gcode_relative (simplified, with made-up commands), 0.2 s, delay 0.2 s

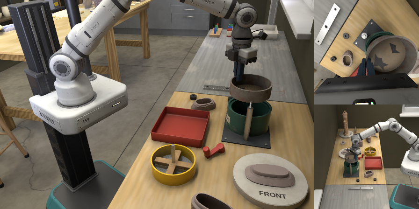R 591 381 181, 0 0 -100, 93 -38 0, 3. Base. Camera 960 -452 594, -60 62 -51, 75 66 -6

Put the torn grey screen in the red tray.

G91 G1 X-30.8 Y-34.0 Z0.1 A0.0 B0.0 C0.0 S0.2
